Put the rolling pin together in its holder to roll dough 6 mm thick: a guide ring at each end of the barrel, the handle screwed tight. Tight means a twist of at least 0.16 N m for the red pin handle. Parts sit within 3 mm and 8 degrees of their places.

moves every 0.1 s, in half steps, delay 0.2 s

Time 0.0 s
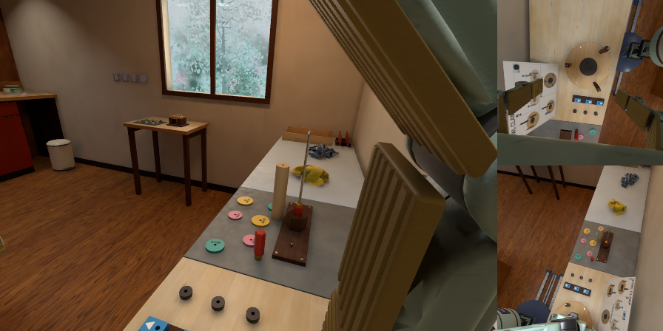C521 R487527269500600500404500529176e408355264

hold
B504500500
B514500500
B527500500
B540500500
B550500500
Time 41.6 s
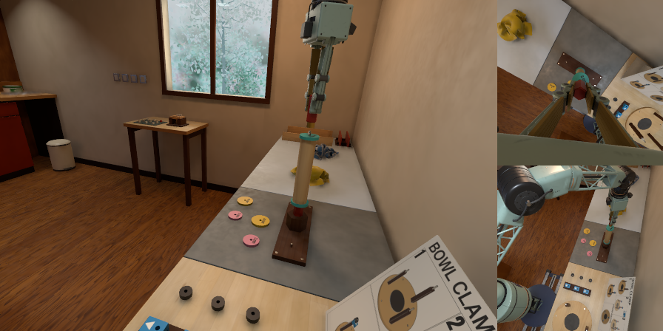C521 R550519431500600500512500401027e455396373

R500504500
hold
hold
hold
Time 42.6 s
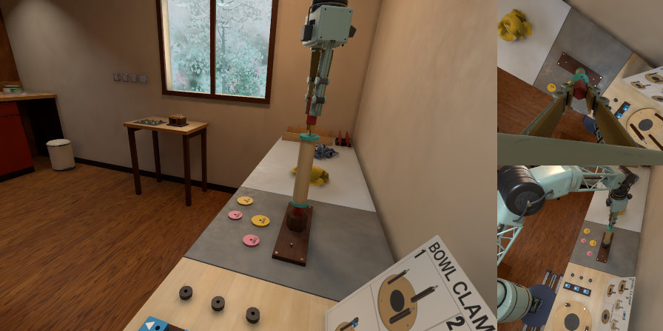C521 R550520431500600500512500401027e455397373

R498506499
R498506499
R500504500
hold
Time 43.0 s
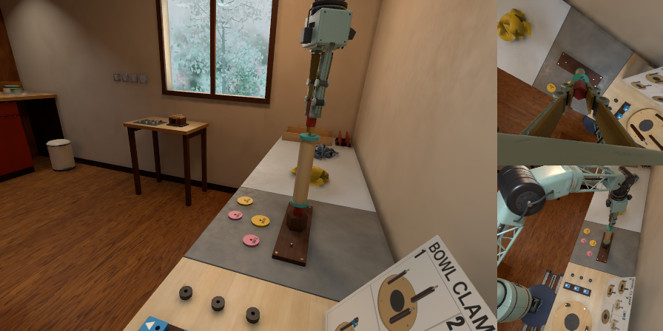C521 R550522431500600500512500401027e455397373

R500500500
hold
hold
hold
R500502500
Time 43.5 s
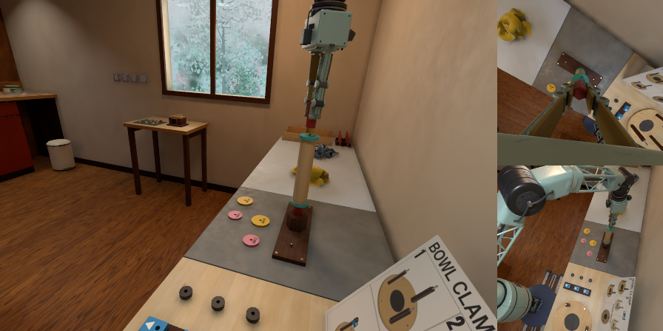C521 R550522431500600500512500401027e455397373

R500504500
R500506500
R500504500500504500500
R500504500500534500500
R500504500500566500500
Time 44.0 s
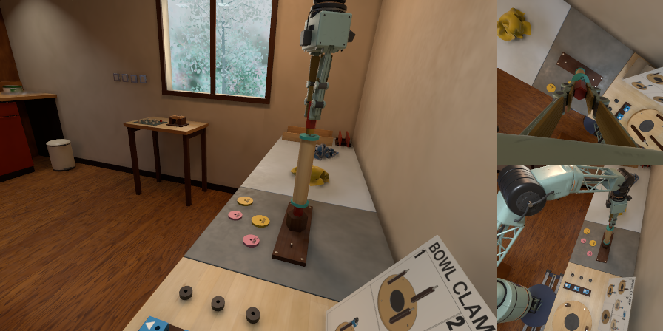C521 R550523431500600500511500401027e456397373

R500504500500582500500
R500504500500584500500
R500504500500584500500
R500504500500584500500
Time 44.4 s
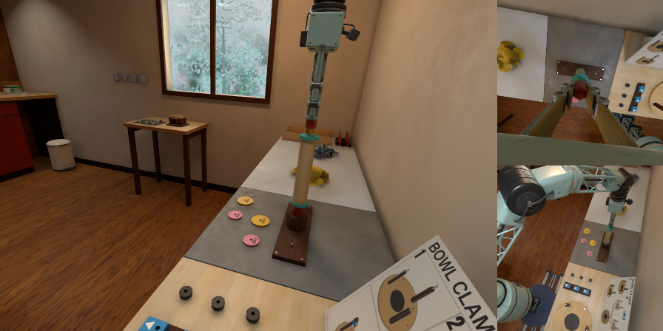C521 R550523431500600500465500406027e456397373

R500504500500584500500
R500504500499584502500
R500504500499584502500
R502504501500584500500
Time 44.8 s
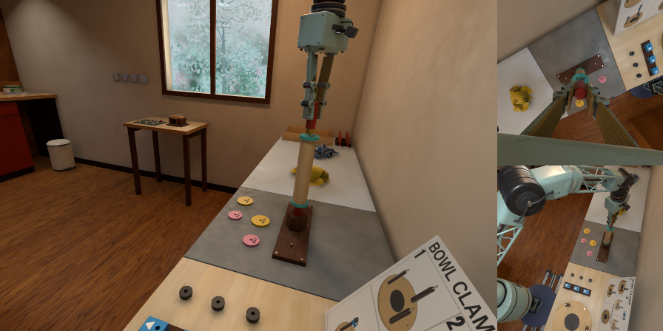C521 R550523431500600500417500444027e455397373

R500504500500584500500
R500504500500584500500
R500504500500584500500
R500504500500584500500
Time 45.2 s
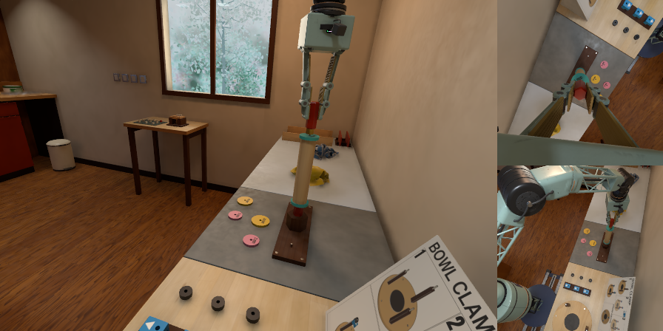C521 R550523431500600500400500510027e455397373

R502504501499584502500
R502504501499584502500
R500504500500584500500
R498504499500584500500
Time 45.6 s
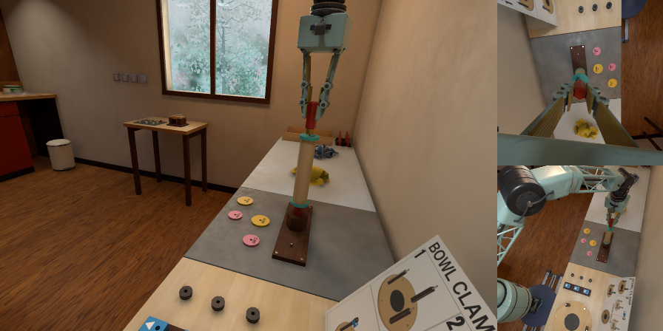C521 R550523431500600500419500559027e455397373

R500504500500584500500
R502504501500584500500
R500504500500586500500
R500504500500584500500
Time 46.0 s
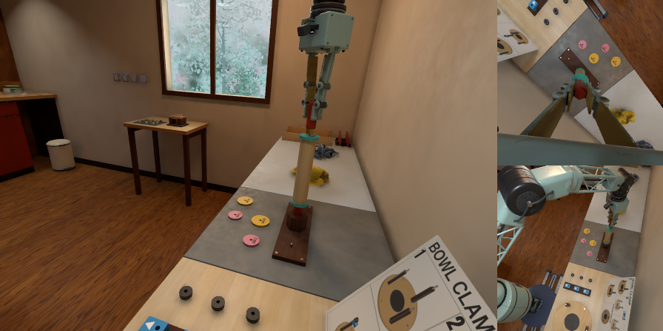C521 R550523431500600500469500595027e455397373

R500504500500584500500
R500504500500584500500
R500504500500584500500
R500504500500584500500
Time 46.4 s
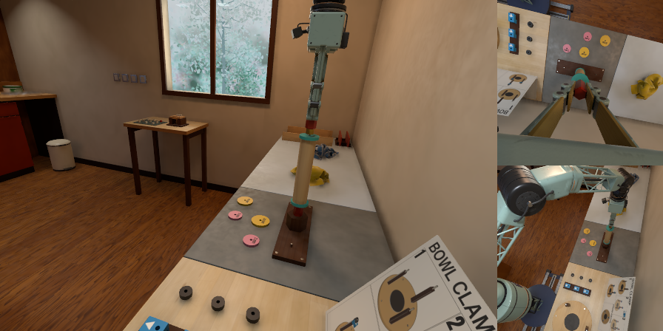C521 R550523431500600500530500595027e455397373

R502504501500584500500
R500504500500584500500
R500504500500584500500
R500504500500584500500
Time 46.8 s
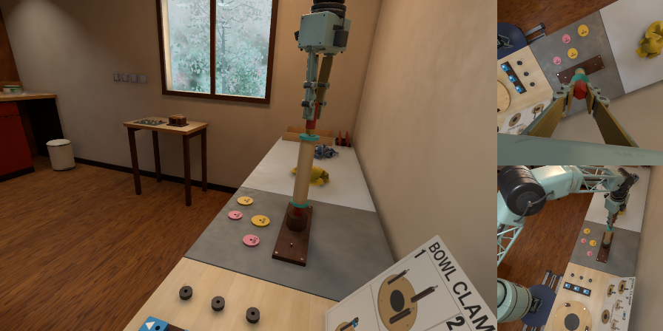C521 R550523431500600500580500561027e455397373

R500504500500584500500
R502504501500584500500
R500504500500584500500
R500504500500584500500
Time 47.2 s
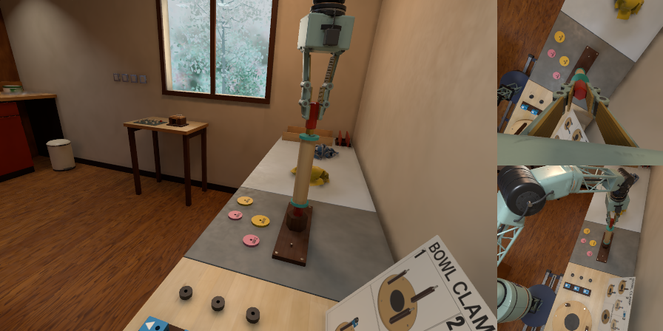C521 R550523431500600500600500503027e455397373

R500504500500584500500
R502504501500584500512
R502504501500564500500
R500504500500530500500
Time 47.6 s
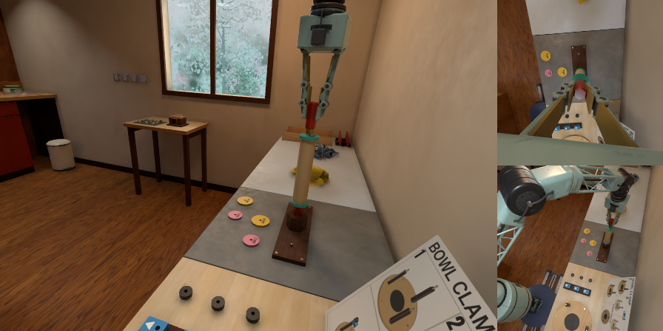C521 R550523431500600500583500445027e455397373

hold
hold
R500500500500478500500
R500500500500446500500
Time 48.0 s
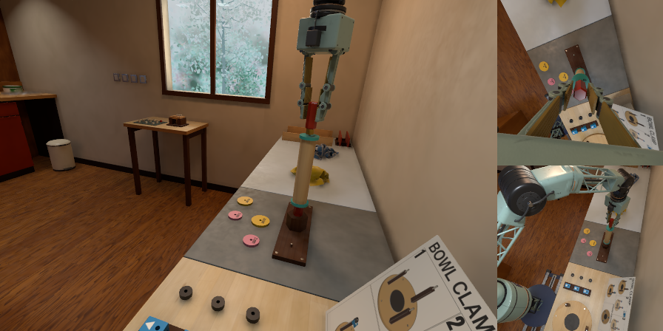C521 R550524431500600500570500428039e456398373

R500500500500422500500
R500500500500416500500
R500500500500416500500
R500500500500418500500
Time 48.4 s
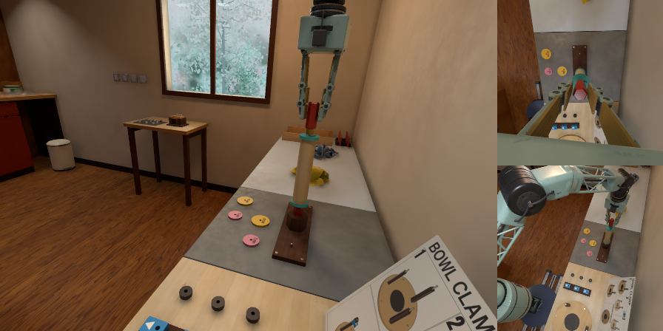C521 R550524431500600500593500463039e456398373

R500498500500418500500
R502500501500416500500
R502500501500416500500
R500500500500418500500
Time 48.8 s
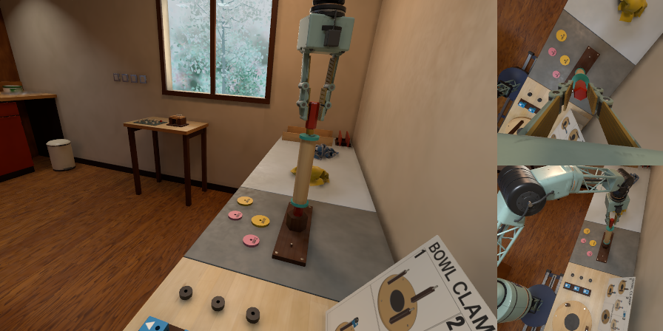C521 R550524431500600500595500531039e456397373

R498500499500418500500
R500500500500418500500
R500500500500418500500
R500500500500416500500
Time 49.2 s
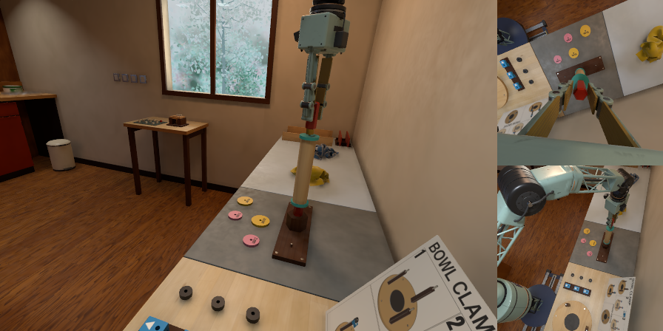C521 R550524431500600500565500576039e456397373

R500500500500416500500
R502500501500418500500
R500500500500418500500
R500500500500418500500
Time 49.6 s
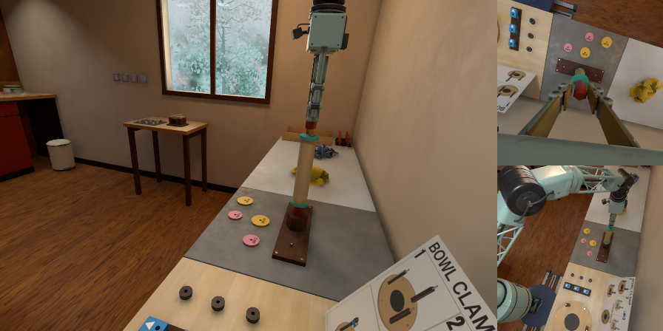C521 R550524431500600500509500600039e456397373

R500500500500416500500
R500500500500416500500
R500500500500418500500
R500500500500418500500
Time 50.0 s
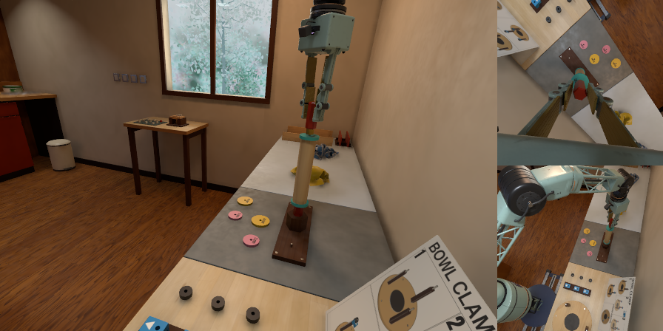C521 R550524431500600500450500586039e456397373

R500500500500418500500
R500500500500418500500
R500500500500416500500
R500502500498416499500
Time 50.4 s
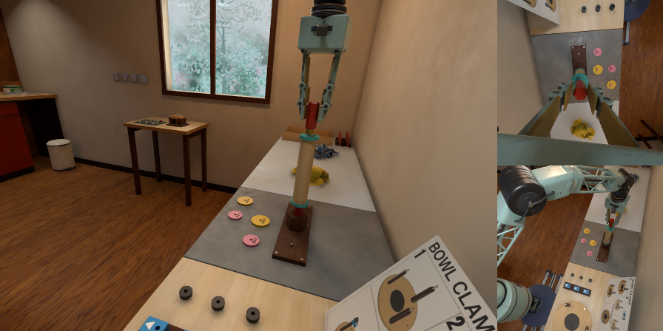C521 R550524431500600500409500542039e456398373

R500502500500418500500
R497500501500418500500
R501500498500418500500
R500500500500418500500
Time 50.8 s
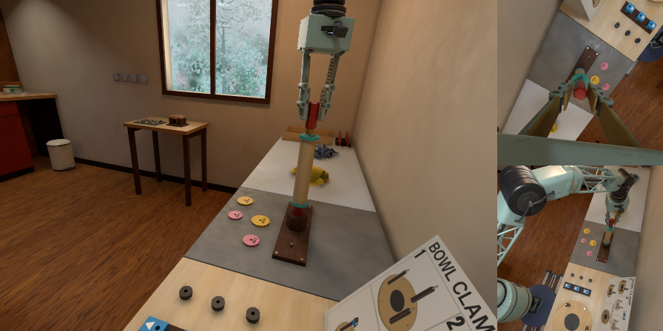C521 R550524431500600500402500481039e456398373

R500498500500416500500
R500500500500416500500
R500500500500418500500
R500500500500420500500
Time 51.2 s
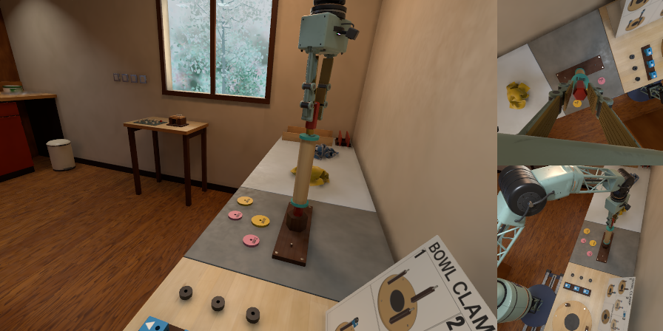C521 R550524431500600500437500422039e456398373

R500500500500444500500
hold
hold
R500500500500502500478
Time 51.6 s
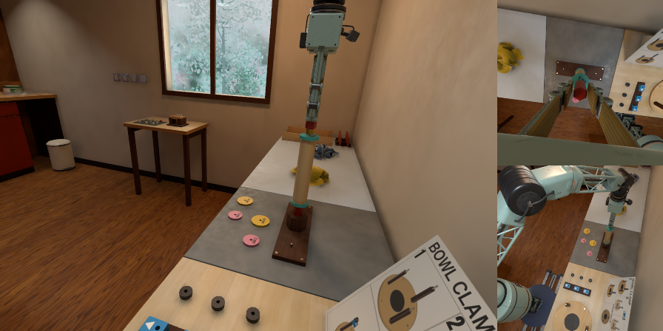C521 R550524431500600500473500404039e456398373

hold
hold
hold
hold
